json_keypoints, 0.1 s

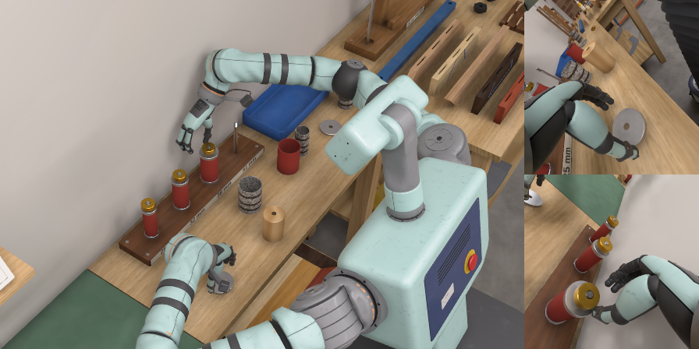R 646 -82 128, 0 1 -100, 25 97 1, 34, tips 13 16 105, 17 63 105, 3 62 105. L 419 132 36, 1 -1 -100, -13 99 -1, 69, tips 12 1 104, 18 -80 106, 3 -80 106. Base. Camera -168 884 1350, 38 -58 -72, -82 -57 3
{"right": {"points": [646.3, -82.6, 248.3, 639.3, -107.9, 128.2, 653.0, -55.9, 128.5], "thumb": [12.7, 16.0, 104.6], "index": [17.5, 62.6, 105.2], "middle": [3.4, 62.3, 105.2]}, "left": {"points": [417.9, 132.9, 155.5, 412.8, 175.5, 35.0, 424.7, 87.5, 36.1], "thumb": [12.4, 1.3, 104.3], "index": [17.6, -80.4, 105.6], "middle": [3.3, -79.7, 105.6]}, "base": [0.0, 0.0, 0.000]}

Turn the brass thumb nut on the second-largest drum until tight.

{"right": {"points": [633.7, -87.0, 247.6, 626.7, -112.3, 127.4, 640.4, -60.2, 127.7], "thumb": [13.1, 16.2, 104.5], "index": [17.4, 62.8, 105.2], "middle": [3.7, 61.8, 105.4]}, "left": {"points": [417.9, 133.4, 155.5, 412.8, 175.9, 34.9, 424.6, 87.9, 36.1], "thumb": [12.5, 1.4, 104.3], "index": [17.3, -80.4, 105.5], "middle": [3.3, -79.9, 105.6]}, "base": [0.1, -0.1, -0.001]}
